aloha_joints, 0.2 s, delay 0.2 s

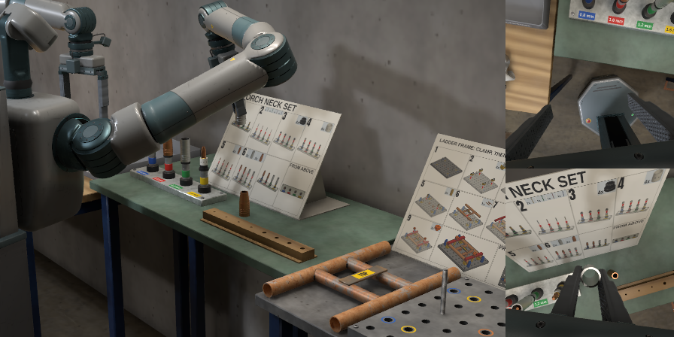R joints 127 45 -99 108 -75 101 -80, 561 -281 269, 19 -16 -97, -64 -77 0, 27. L joints 135 34 -99 127 129 -82 87, 384 119 241, 0 0 -100, 0 -100 0, 128. Torso joints 603. Base. Camera -1234 -1517 757, 80 53 -29, 55 -83 -1
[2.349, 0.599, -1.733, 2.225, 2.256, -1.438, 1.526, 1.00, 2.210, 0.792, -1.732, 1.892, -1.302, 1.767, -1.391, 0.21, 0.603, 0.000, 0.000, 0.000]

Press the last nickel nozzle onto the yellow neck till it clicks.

[2.349, 0.599, -1.733, 2.225, 2.255, -1.437, 1.526, 1.00, 2.162, 0.616, -1.720, 1.977, -1.279, 1.664, -1.172, 0.00, 0.603, 0.000, 0.000, 0.000]
